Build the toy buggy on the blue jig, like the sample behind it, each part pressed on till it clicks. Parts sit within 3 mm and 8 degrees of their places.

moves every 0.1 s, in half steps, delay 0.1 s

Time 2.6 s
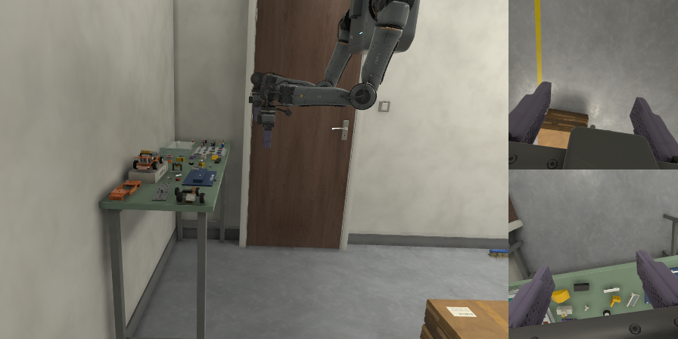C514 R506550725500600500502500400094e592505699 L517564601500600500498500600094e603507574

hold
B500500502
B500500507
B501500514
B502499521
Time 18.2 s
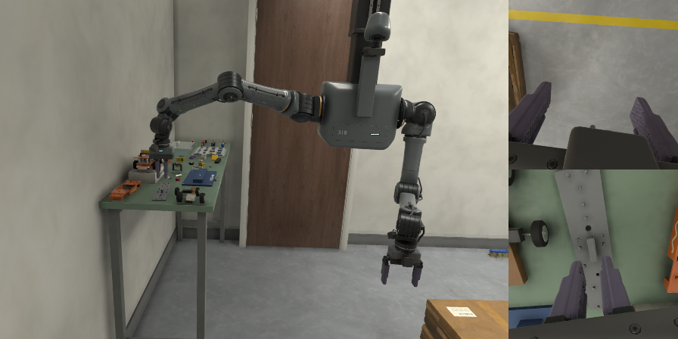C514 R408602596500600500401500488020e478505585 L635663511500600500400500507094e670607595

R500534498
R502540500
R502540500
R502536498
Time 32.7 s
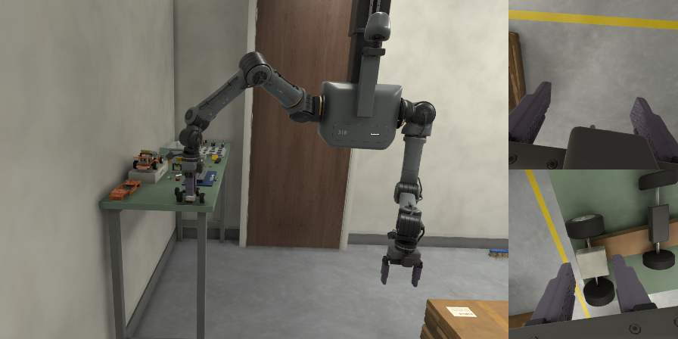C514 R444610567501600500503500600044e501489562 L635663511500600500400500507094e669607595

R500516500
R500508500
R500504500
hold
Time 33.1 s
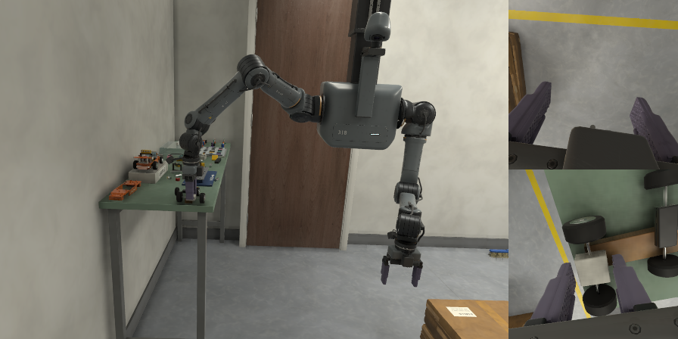C514 R444612567501600500503500600044e500491562 L635663511500600500400500507094e669607595

R500500500500500500460
R500498500500500500460
R500498500500500500460
R500500500
R500500500500500500462
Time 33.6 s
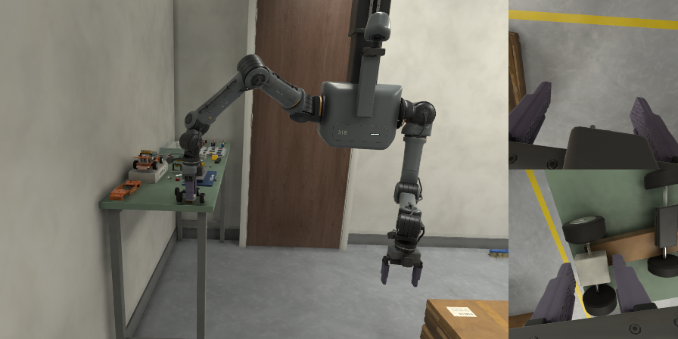C514 R444612567501600500503500600033e500491562 L635663511500600500400500507094e669607595

hold
hold
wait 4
R500480500
R500458504
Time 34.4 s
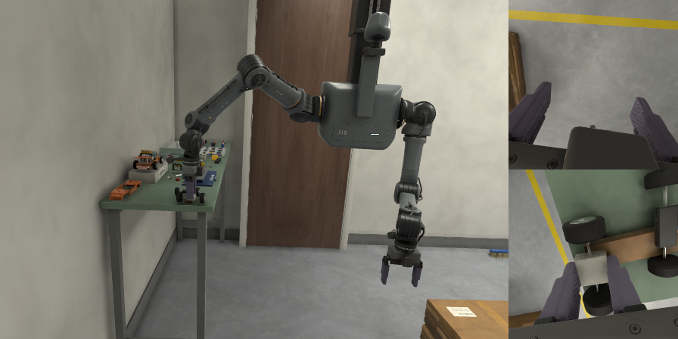C514 R444611567500600500503500600032e500489562 L635663511500600500400500507094e669607595

R497440518
R496434540
R496448574500498500500
R495468602
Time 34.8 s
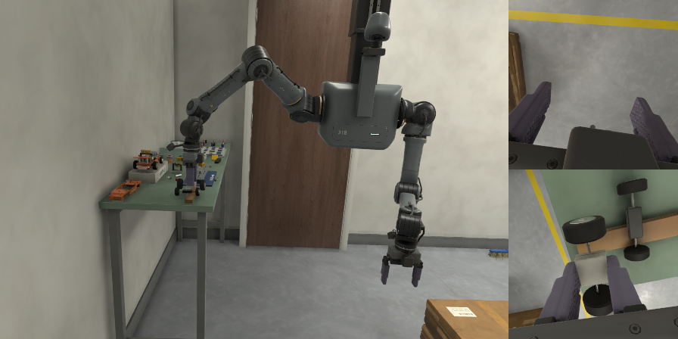C514 R443598577500600500502500600032e503481565 L635663511500600500400500507094e669607595

R493484614500498500500
R492492617
R492496617502498498500
R492496617502496498500
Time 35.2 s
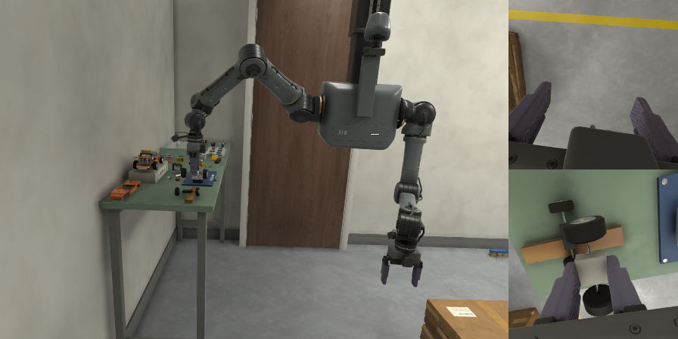C514 R442595602501600500501500600032e496482573 L635663511500600500400500507094e669607595

R492496617e456510550
R492498617500498500500
R493504608
R493512598500498500500
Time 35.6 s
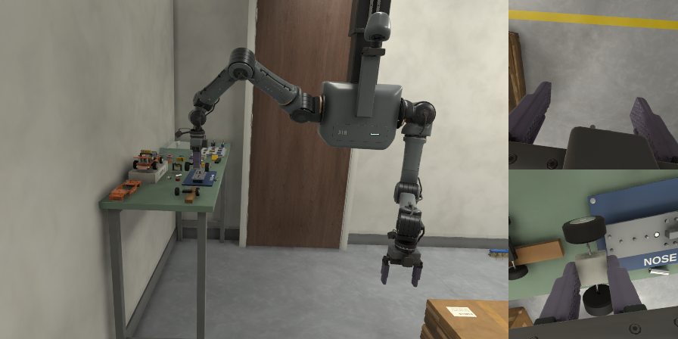C514 R441595628501600500499500600032e486485584 L635663511500600500400500507094e669607595

R494528574
R498542548
R499542524
R498536506
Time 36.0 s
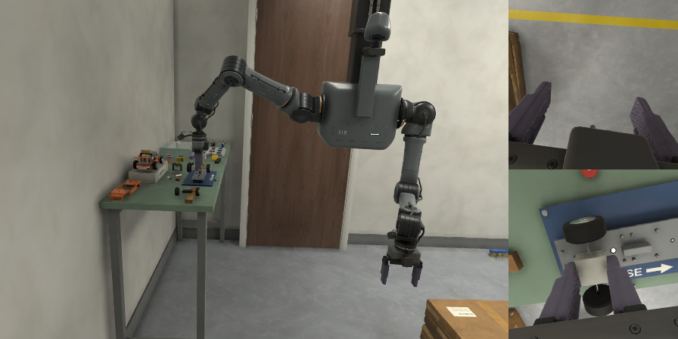C514 R440603640501600500498500600032e479492592 L635663511500600500400500507094e669607595

R498520500
R500506500
hold
hold
R500502498
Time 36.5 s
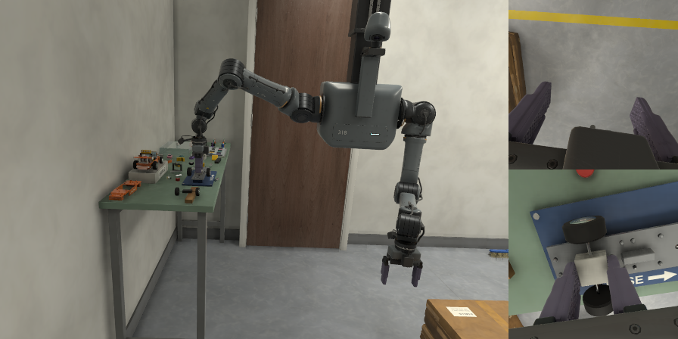C514 R440606640501600500498500600032e479493593 L635663511500600500400500507094e669607595

R500506498
R500508500
R500508500
R500510500
